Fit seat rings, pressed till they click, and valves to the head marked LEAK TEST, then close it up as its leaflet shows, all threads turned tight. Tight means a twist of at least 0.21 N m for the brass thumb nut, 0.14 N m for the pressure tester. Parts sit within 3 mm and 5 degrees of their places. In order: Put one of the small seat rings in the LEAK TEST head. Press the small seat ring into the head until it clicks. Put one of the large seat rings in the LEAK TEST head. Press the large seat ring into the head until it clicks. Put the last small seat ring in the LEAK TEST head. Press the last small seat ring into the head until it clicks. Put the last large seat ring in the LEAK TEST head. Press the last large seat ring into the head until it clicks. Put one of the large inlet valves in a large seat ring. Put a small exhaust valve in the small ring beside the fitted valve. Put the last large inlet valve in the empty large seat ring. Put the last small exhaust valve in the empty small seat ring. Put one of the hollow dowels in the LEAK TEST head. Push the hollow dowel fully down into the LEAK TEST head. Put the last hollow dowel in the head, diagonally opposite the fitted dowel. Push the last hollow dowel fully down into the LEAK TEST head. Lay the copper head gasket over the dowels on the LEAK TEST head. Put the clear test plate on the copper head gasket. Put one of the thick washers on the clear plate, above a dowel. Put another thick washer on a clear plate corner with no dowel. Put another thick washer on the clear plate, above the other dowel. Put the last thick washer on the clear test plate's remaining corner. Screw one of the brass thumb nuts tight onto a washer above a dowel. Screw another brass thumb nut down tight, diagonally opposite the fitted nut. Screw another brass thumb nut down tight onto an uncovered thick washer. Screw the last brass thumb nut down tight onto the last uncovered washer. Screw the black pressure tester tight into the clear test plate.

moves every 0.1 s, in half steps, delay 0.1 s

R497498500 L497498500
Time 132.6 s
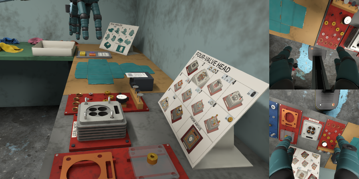C522 R465517398500600500452500588112t519434631i519566631m481566631r481434631e430460329 L438530476500600500549500413112t519566631i519434631m481434631r481566631e369486508

B504503500
B513510500
B525520500
B536529499
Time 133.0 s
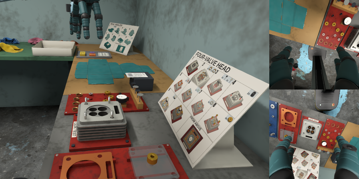C522 R467516401500600501452499588112t519434631i519566631m481566631r481434631e433460335 L440529479500600501549501413112t519566631i519434631m481434631r481566631e371486513

B544535499
B548537499
B546536500
B540531500
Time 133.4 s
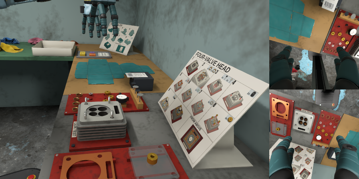C522 R477517426500600500452500588112t519434631i519566631m481566631r481434631e442460356 L450530504499600499549500413112t519566631i519434631m481434631r481566631e381486535

B531524500
B519515499
hold
hold
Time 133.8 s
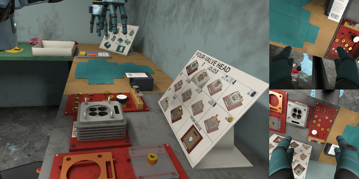C522 R481517436500600500452500588112t519434631i519566631m481566631r481434631e446460366 L454530514500600499548500412112t519566631i519434631m481434631r481566631e385485546

hold
hold
hold
L501504507
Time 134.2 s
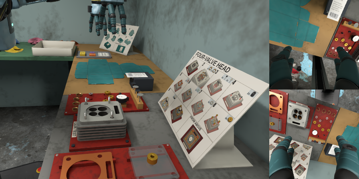C522 R480517434500600500452500588112t519434631i519566631m481566631r481434631e446460366 L454530512500600500548500412112t519566631i519434631m481434631r481566631e385486545

hold
hold
hold
hold
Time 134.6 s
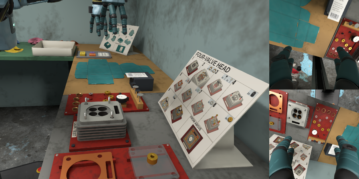C522 R480517435500600500452500588112t519434631i519566631m481566631r481434631e446460366 L454530513500600500548500412112t519566631i519434631m481434631r481566631e385486545

hold
hold
hold
R499498496
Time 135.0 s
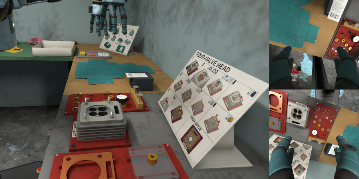C522 R481517435500600500452500588112t519434631i519566631m481566631r481434631e446460366 L454530513500600500548500412112t519566631i519434631m481434631r481566631e385486545

R502496484499500499500
R508494465496498496500e488496484
R513492441496498493500e477494470
R516492418495496491500e466496455
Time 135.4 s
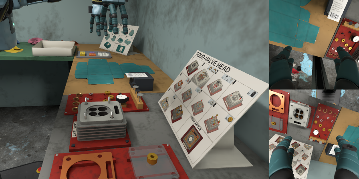C522 R482516430502600499451502587112t519434631i519566631m481566631r481434631e444460363 L454530513500600500548500412112t519566631i519434631m481434631r481566631e385486545

R516492399492494491500e460500444
R514496381490492493500e455508435
R506504373492488494500e448516428
R496514371493484498500e445530422
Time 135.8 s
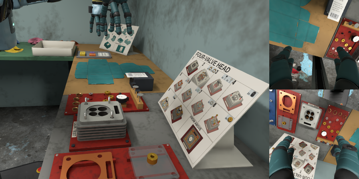C522 R485516411506600495448507585112t519434631i519566631m481566631r481434631e436462352 L454530513500600500548500412112t519566631i519434631m481434631r481566631e385486545

R483528378496478501500e447542424
R471542395498472507500e452556427
R462556417501464510500e459566434
R455566444503454511500e472576444
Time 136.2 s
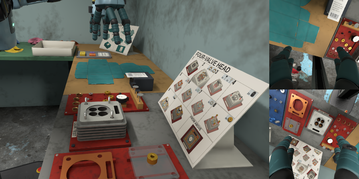C522 R482522392505600497435506576112t519434631i519566631m481566631r481434631e427471338 L454530513500600500548500412112t519566631i519434631m481434631r481566631e385486545

R451570472504444510500e481582454
R449570502505436511500e499586467
R449566524505430509500e513590479
R451558541506428506500e526584492
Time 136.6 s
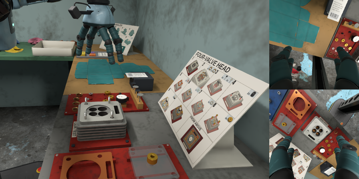C522 R474534390499600501413499549112t519434631i519566631m481566631r481434631e425485331 L454530513500600500548500412112t519566631i519434631m481434631r481566631e385486545

R455548551504428502500e533578499
R459538556501428501500e539562509
R463528554500432497500e542548515
R466520549497440497500e536534518
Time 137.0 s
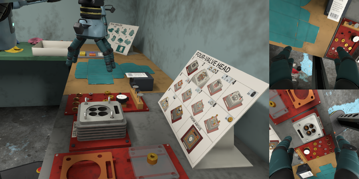C522 R467542399497600502400497508112t519434631i519566631m481566631r481434631e430496332 L454530513500600500548500412112t519566631i519434631m481434631r481566631e385486545

R472512540499450496500e532524516
R477508531497460497500
R484504521500472497500
R490502513499484499500
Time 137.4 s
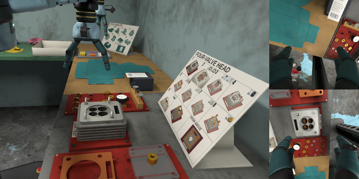C522 R463544405500600500402500482112t519434631i519566631m481566631r481434631e435499335 L454530513500600500548500412112t519566631i519434631m481434631r481566631e385486545

hold
R496500501500498500500
hold
hold
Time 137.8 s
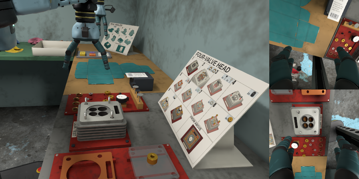C522 R463544405500600500402500479112t519434631i519566631m481566631r481434631e435500335 L454530513500600500548500412112t519566631i519434631m481434631r481566631e385486545

hold
hold
hold
R496498501
hold
hold
R496498501
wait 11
R497502500t500509500i500491500m500491500r500509500
R497504500t500512500i500488500m500488500r500512500 L497498503
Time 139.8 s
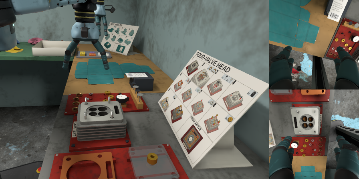C522 R463544405500600500402500479112t519434631i519566631m481566631r481434631e435500335 L454530513500600500548500412112t519566631i519434631m481434631r481566631e385486545

R497508500t500511500 L496498504
R497510500t500511499i500490499m500490499r500510499 L496498507
R496510501t500511500i500489500m500489500r500511500 L494500511
R497510503t500511495i500489497m500489497r500511497 L495500513
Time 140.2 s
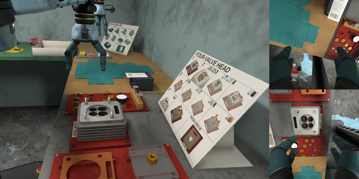C522 R463545405500600500402500479087t519449631i519552631m481552631r481448631e435499335 L454530513500600500548500412112t519566631i519434631m481434631r481566631e385486545

R497508503t500513488i500488491m500488491r500512491 L494500514
R499508501t500517483i500486486m500486486r500514486 L494500514
R497508500t500514484i500484483m500484483r500516483 L493498515
R497510500t500509489i500487486m500487486r500513486 L493498515
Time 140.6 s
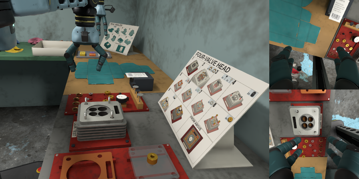C522 R463547405500600500402500479053t519467618i519537622m481537622r481463622e435500334 L453530516500600500548500413112t519566631i519434631m481434631r481566631e384486546

R496510501t500503496i500494493m500494493r500506493 L493498518
R497510500t500501499i500497496m500497496r500503496 L494500520
R497510500t500502499i500497499m500497499r500503499 L494500520
R497510500t500507497i500489496m500489496r500511496 L494500520
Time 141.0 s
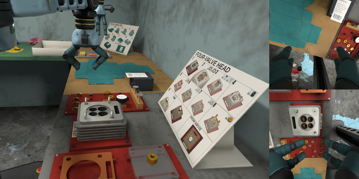C522 R463549405500600500402500479038t519473611i519528612m481528612r481472612e435500334 L453530519500600500548500412112t519566631i519434631m481434631r481566631e382486548

R496510501t500503499i500496499m500496499r500504499 L493498518
R496510501t500498500i500501499m500501499r500499499 L491498520
R497510500 L493498518
R497510500t500497501 L493500518
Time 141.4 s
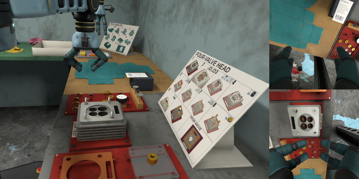C522 R463551405500600500402500479032t519475610i519523611m481523611r481477611e435500334 L452530522500600500548500413112t519566631i519434631m481434631r481566631e381487549

R497510500m500502500 L494500517
R497510500 L494500517
R497510500 L494498514
R497510500 L494498514
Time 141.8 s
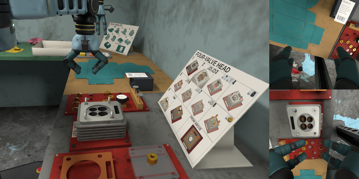C522 R463553405500600500402500479036t519474611i519526611m481526611r481474611e434500334 L451530525500600500548500412112t519566631i519434631m481434631r481566631e380487550

R497510500 L494500511
R497508500 L496500510
R499508501 L496500507
R499508501
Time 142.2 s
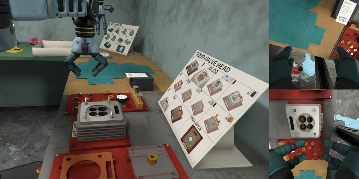C522 R463555405500600500402500479036t519474611i519526611m481526611r481474611e434500334 L451530527500600500548500412112t519566631i519434631m481434631r481566631e379487550

R497506500
hold
R497500500
hold
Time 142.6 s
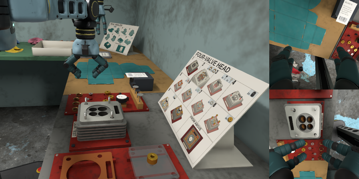C522 R463556405500600500402500479036t519474611i519526611m481526611r481474611e434500334 L451530527500600500548500412112t519566631i519434631m481434631r481566631e379487550

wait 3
L494498500
L493498501
hold
hold
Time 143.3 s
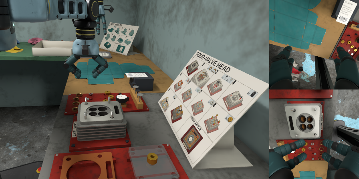C522 R463556405500600500402500479036t519474611i519526611m481526611r481474611e434500334 L451530527500600500548500412112t519566631i519434631m481434631r481566631e379487551

hold
R488506508504486499500t500503498i500497498m500497498r500503498
R478516518510472502500
R462532533517448506500t500503499i500497499m500497499r500503499
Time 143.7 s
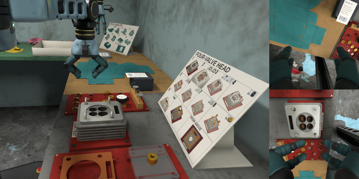C522 R461557407500600502404500473033t519476609i519524610m481525610r481476610e434500334 L451530527500600500548500412112t519566631i519434631m481434631r481566631e379487551

R451546544521430510500t500505500i500496500m500496500r500504500
R441562554527410516500t500503499i500496498m500496498r500504498
R435572559529400522500t500509494i500487492m500487492r500513492
R434584561526396527500t500504498i500495497m500495497r500505497
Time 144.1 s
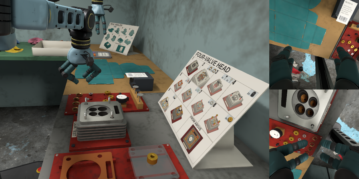C522 R452567415487598513427499432022t519480608i519519607m481519607r481481607e437503336 L450530527500600500548500412112t519566631i519434631m481434631r481566631e379487551

R436594558522396532500t500508496i500488494m500488494r500512494
R445600550516408529500t500498502i500505504m500504504r500495504
R455598540511424526500
R468584528507450516500e530562554
